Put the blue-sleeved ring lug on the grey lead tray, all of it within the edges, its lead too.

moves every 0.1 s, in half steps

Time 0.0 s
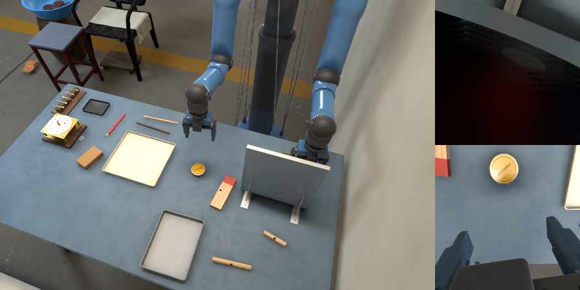C555 R484731423500600500401500516094e505697496 L581730388500600500401500516094e605691462

R500500500500500500460
R511500496493500503460 L511498515496500501500
R527500490481502504460 L530496539489500502500
R538498486472502506500 L544496559485498503500
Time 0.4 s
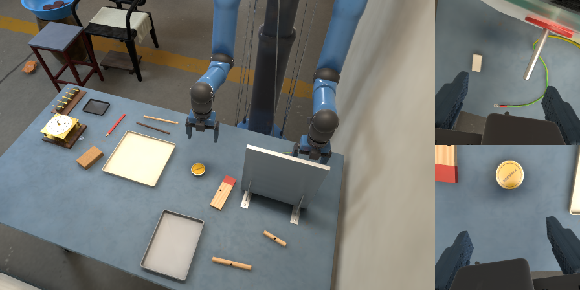C555 R488731421498599490401499517091e507698500 L585730394499600495401500515094e607693468

R545496483470502508500 L553494567485498503500
R549496482467502509460 L556494572483498502500
R548498480465502509460 L554494571483498502500
R548500480463502508500 L554494569485498501500
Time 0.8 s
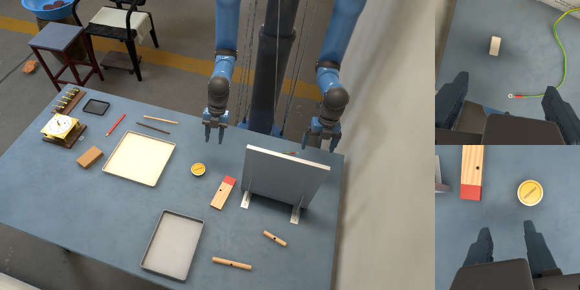C555 R499730417490593466402497519033e511700511 L597728410497598482401499514094e615699490

R548498480463502508500 L554494569485498501500
R549496480466502507500 L552492569484498500500
R549496482466502507500 L549492564485498501500
R549496482463502508500 L543494557487500501500
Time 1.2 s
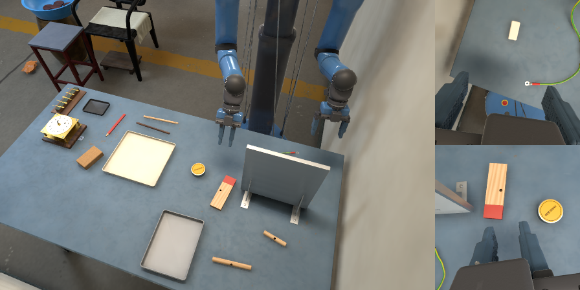C555 R510730413484580442402496522029e511700523 L609727424496595470401500513094e619699514

R549496482463502508500 L537496547489500502500
R548498480465502509500 L524496532494498501500
R548498480465502509500 L510498512
R549496480465502509500
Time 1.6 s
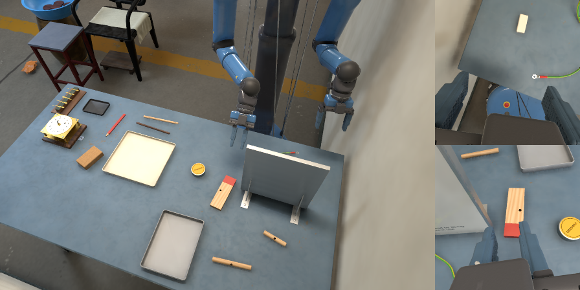C555 R519729409478563425403496524029e507699529 L613726430495594466401500512094e619696526

R549496480465500509500
R549494482465500509500
R549494484465502509500
R551494485463502508500
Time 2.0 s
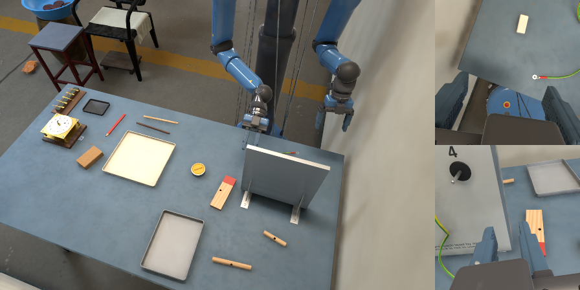C555 R532728405473536411404495527029e506699526 L613726430496594466401500512094e619697525

R551492485464502506500
R549492482466502507500
R549494482465502509500
R549494484465502509500
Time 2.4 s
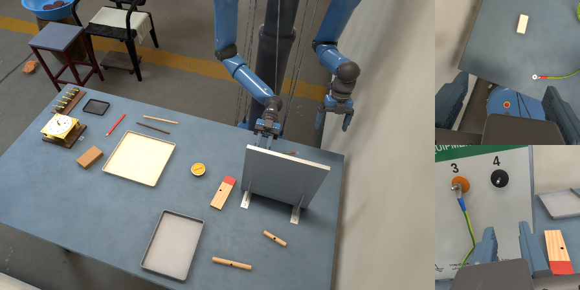C555 R542727401471512405404497529029e511700518 L613726430496594466401500512094e619697525

R548492486465502509500
R546492488468502507500
R545492490470502508500
R539494490474502506500
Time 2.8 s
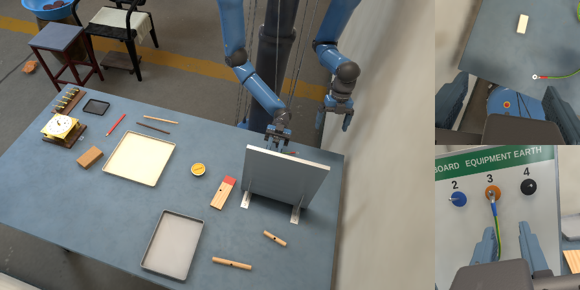C555 R554725398469483406405499532029e521699506 L613726430496594466401500512094e619697525

R533494491478500505500
R522496493485500503500
R509498498494500501500
hold
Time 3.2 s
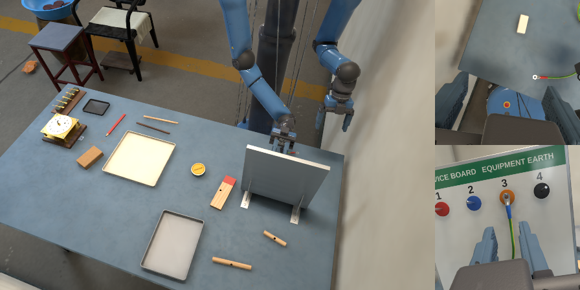C555 R557724397469474408405500532029e528697499 L613726430496594466401500512094e619697525

hold
R497498497500500500494
R490488479
R484480462
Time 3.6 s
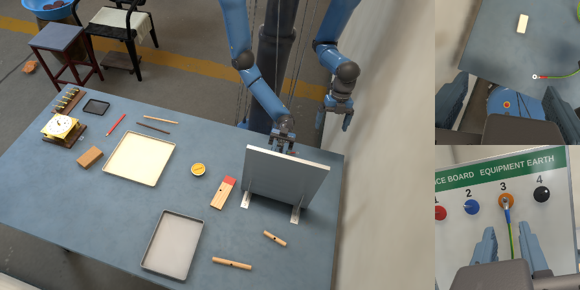C555 R556722394469474408405500532029e528697499 L613726430496594466401500512094e619697525

R483480457
R484486460
R489490469
R491492477
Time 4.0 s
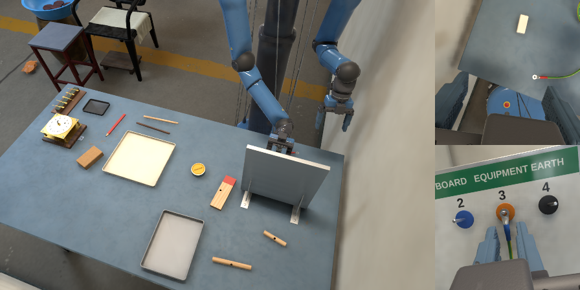C555 R553720386469474408405500532023e528696495 L613726430496594466401500512094e619697525

R495494487
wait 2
R500500502500500500476
hold
R500500500
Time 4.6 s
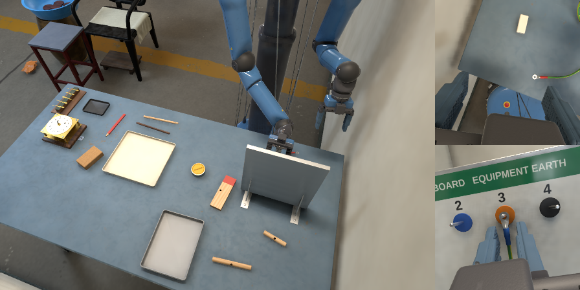C555 R552719385469474408405500532023e528696495 L613726430496594466401500512094e619697525

hold
hold
hold
hold
hold
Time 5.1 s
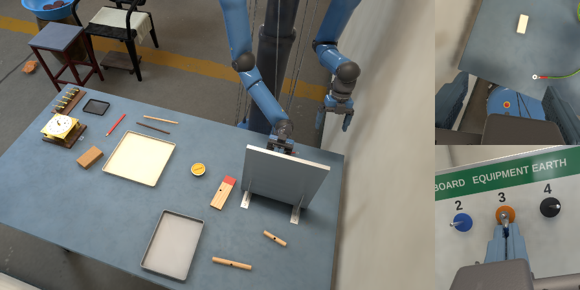C555 R552719385469474408405500532005e528696495 L613726430496594466401500512094e619697525

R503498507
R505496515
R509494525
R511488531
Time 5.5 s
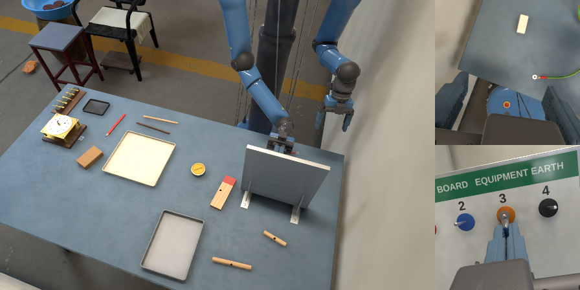C555 R554719388469474408405500532005e527696497 L613726430496594466401500512094e619697525

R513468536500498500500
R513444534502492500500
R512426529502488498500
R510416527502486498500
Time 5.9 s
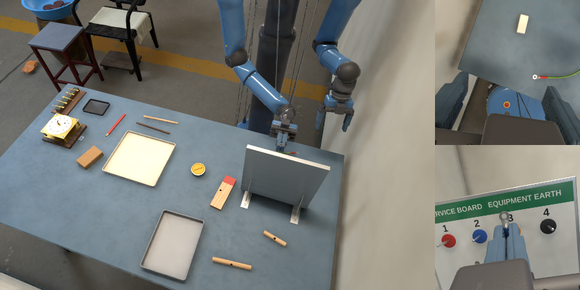C555 R557707395474476406404500527005e520699507 L613726430496594466401500512094e619697525

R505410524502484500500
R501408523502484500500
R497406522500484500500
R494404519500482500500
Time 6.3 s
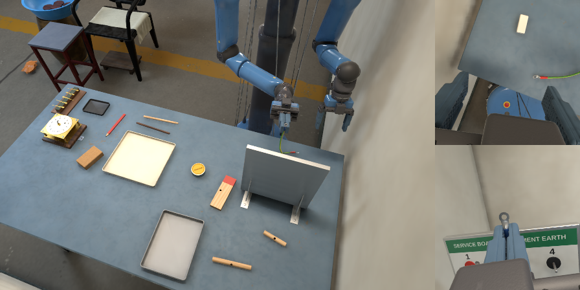C555 R557687400486479403401500514005e512700517 L613726430496594466401500512094e619697525

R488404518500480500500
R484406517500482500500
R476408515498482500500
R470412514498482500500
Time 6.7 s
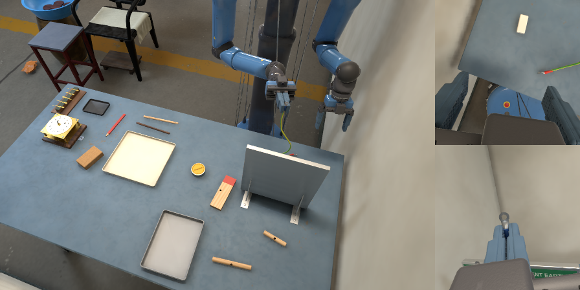C555 R553666404500479402400500500005e507700523 L613726430496594466401500512094e619697525

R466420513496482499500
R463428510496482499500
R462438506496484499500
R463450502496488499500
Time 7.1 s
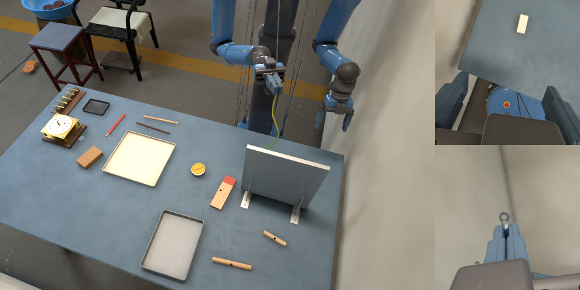C555 R545650406513477404401500486005e506699527 L613726430496594466401500512094e619697525

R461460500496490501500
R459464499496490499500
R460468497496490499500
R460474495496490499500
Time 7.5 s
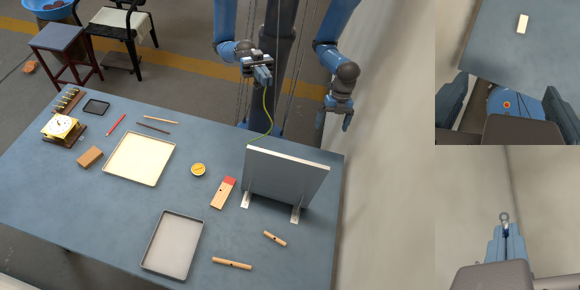C555 R536642406521474406402500478005e509699528 L613726430496594466401500512094e619697525

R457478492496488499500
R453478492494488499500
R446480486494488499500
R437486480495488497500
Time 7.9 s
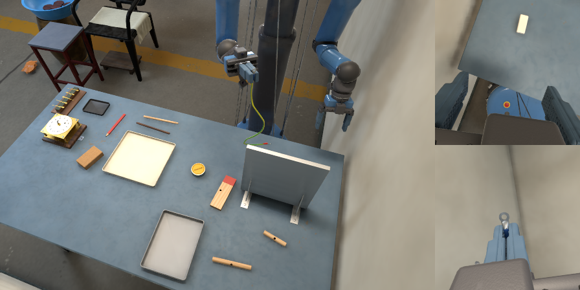C555 R525637404529470409405500470005e511700523 L613726430496594466401500512094e619697525

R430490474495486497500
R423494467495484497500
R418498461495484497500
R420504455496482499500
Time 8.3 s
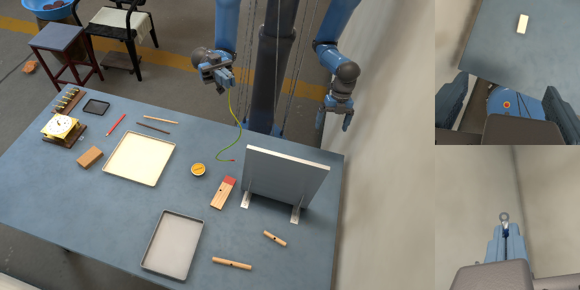C555 R510636398537466414408500460005e508700510 L613726430496594466401500512094e619697525

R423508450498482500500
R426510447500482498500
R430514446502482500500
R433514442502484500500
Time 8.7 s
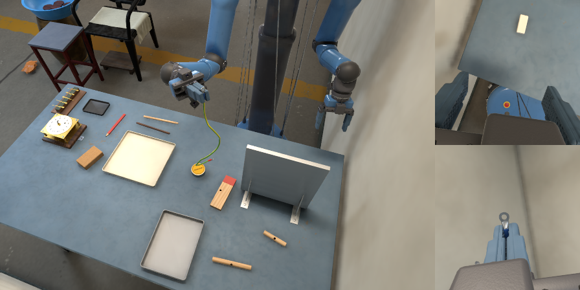C555 R491638385551465421416500446005e497696493 L613726430496594466401500512094e619697525

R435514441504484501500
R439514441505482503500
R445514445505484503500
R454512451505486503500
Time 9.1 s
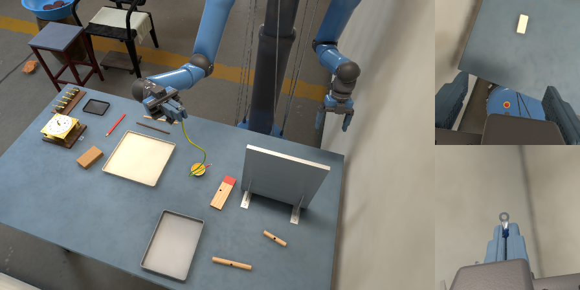C555 R477642372562468428424500435005e484686477 L613726430496594466401500512094e619697525

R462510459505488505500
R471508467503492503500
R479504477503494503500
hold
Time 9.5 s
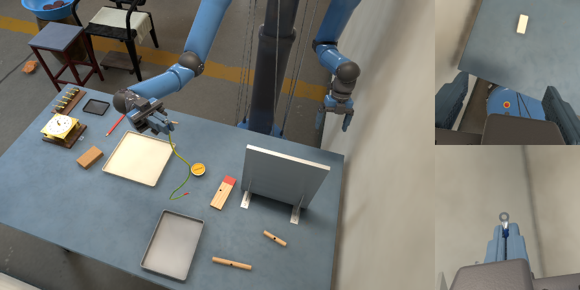C555 R470644364568471432429500429005e476677468 L613726430496594466401500512094e619697525

hold
R502500500
hold
hold
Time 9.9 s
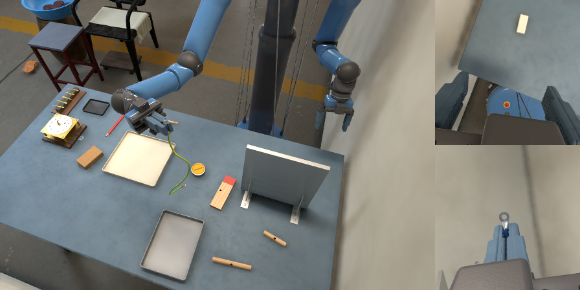C555 R470644364568472432429500429005e476677468 L613726430496594466401500512094e619697525

hold
hold
hold
hold
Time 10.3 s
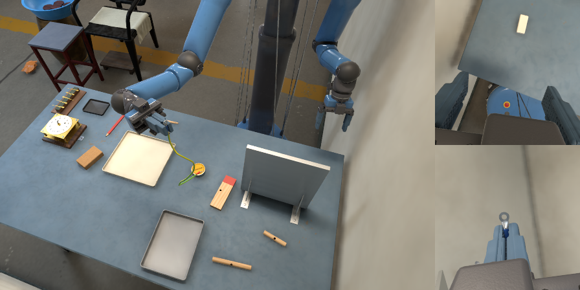C555 R470644364568472432429500429005e476677468 L613726430496594466401500512094e619697525

hold
hold
hold
hold
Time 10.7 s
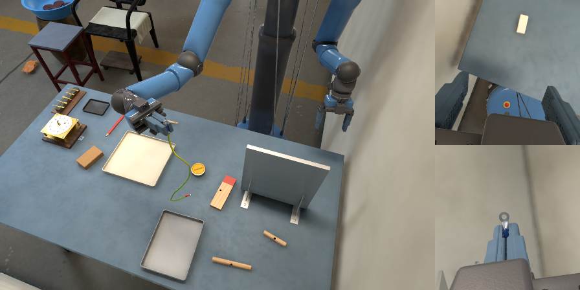C555 R470644364568472432429500429005e476677468 L613726430496594466401500512094e619697525

hold
hold
hold
hold
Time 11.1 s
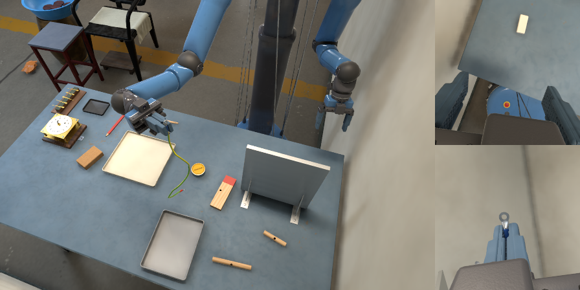C555 R470644364568472432429500429005e476677468 L613726430496594466401500512094e619697525

hold
hold
hold
hold
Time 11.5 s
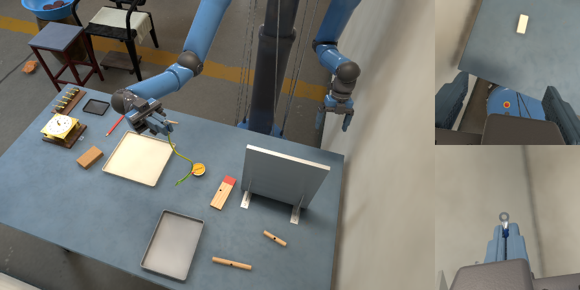C555 R470644364568472432429500429005e476677468 L613726430496594466401500512094e619697525

hold
hold
hold
hold
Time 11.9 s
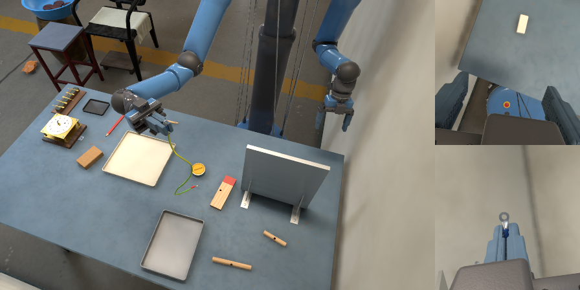C555 R470644364568472432429500429005e476677468 L613726430496594466401500512094e619697525

hold
hold
hold
hold
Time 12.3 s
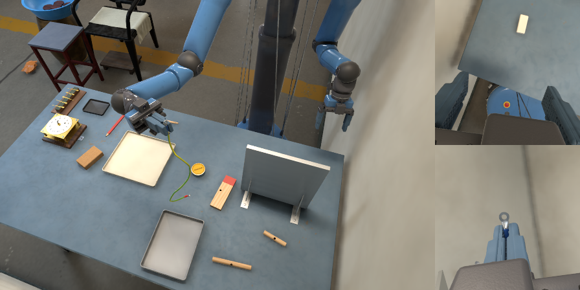C555 R470644364568472432429500429005e476677468 L613726430496594466401500512094e619697525

hold
hold
hold
hold
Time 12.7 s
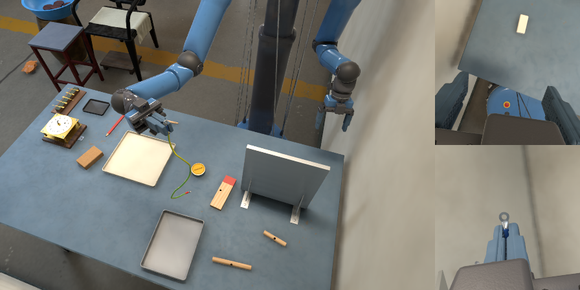C555 R470644364568472432429500429005e476677468 L613726430496594466401500512094e619697525

hold
hold
hold
hold
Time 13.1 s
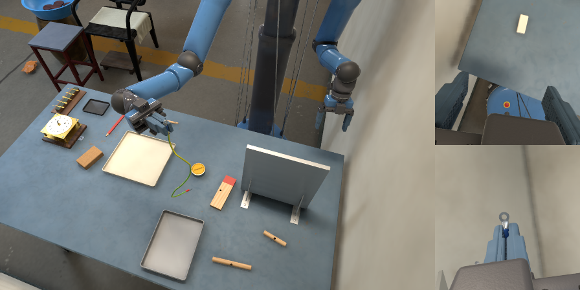C555 R470644364568472432429500429005e476677468 L613726430496594466401500512094e619697525

hold
hold
hold
hold
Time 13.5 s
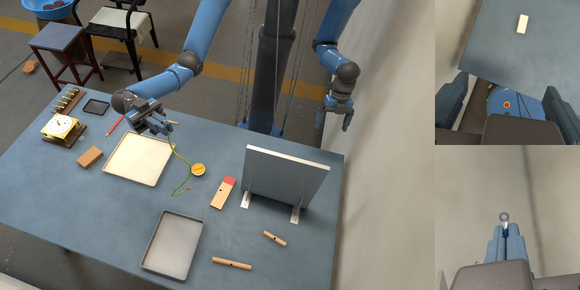C555 R470644364568472432429500429005e476677468 L613726430496594466401500512094e619697525

hold
hold
hold
hold
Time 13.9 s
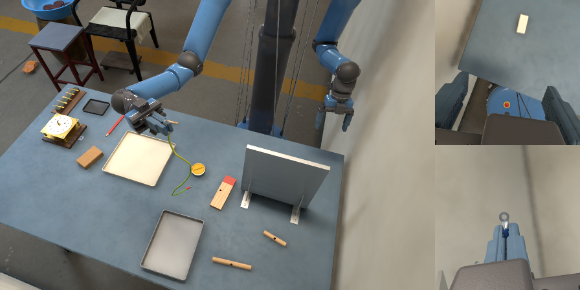C555 R470644364568472432429500429005e476677468 L613726430496594466401500512094e619697525

hold
hold
hold
hold
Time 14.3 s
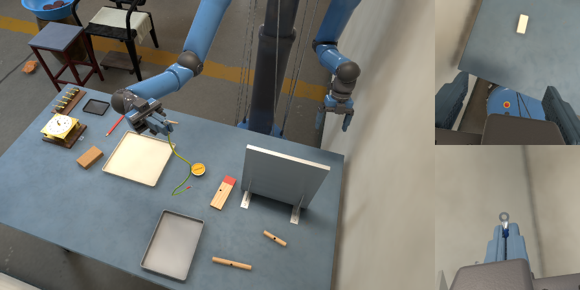C555 R470644364568472432429500429005e476677468 L613726430496594466401500512094e619697525

hold
hold
hold
hold
B503495504
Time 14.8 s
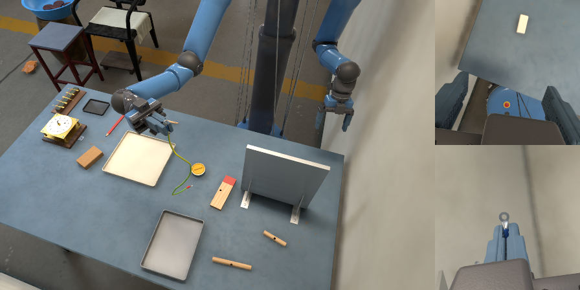C555 R470644364568472432429500429005e476677468 L613726430496594466401500512094e619697525

B510485513
B518473523
B525463532
R484510490500498498500 L487500493500500498500 B529456537
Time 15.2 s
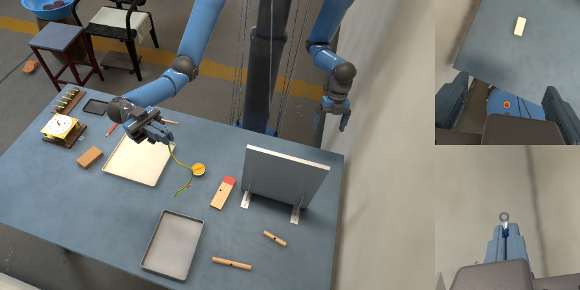C555 R471643354572472437434499425005e468677456 L609726428497594466400499505094e607697523

L491500494 B531454539
B529456538
B525463533
R513492507 B519472525
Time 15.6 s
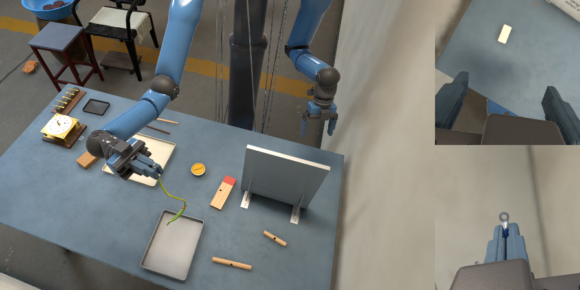C555 R467644333579471445443501418005e456676435 L598726423502594466400500495094e586697518

B510485514
hold
hold
hold
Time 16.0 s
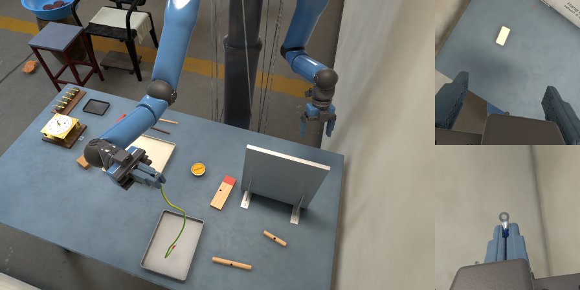C555 R469644327581471448446500416005e454676430 L596726421503594466400500492094e583697516

hold
hold
hold
hold
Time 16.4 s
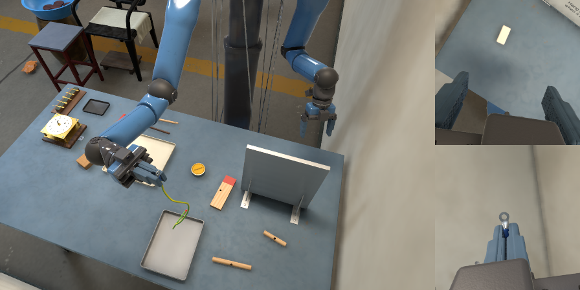C555 R470643328581471448446500416005e454676430 L597726422503594466400500492094e583697516

hold
hold
hold
hold
